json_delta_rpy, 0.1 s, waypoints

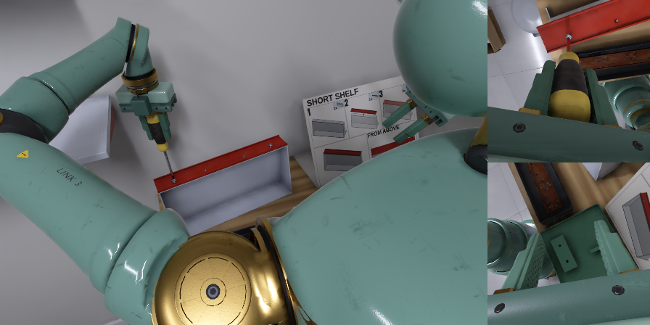R 394 -248 1141, 14 65 -75, 98 -20 1, 54. L 508 309 1191, 0 0 -100, -34 -94 0, 29. Base. Camera -80 229 1568, 74 -15 -66, -25 -97 -7

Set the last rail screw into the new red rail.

{"right": {"position": {"x": 0.0, "y": 0.9, "z": -0.4}, "rotation": {"roll": -0.2, "pitch": 0.0, "yaw": -0.3}}, "left": {"position": {"x": 0.4, "y": -0.5, "z": -0.1}, "rotation": {"roll": 0.0, "pitch": 0.0, "yaw": 29.5}, "grip": 0.00}}
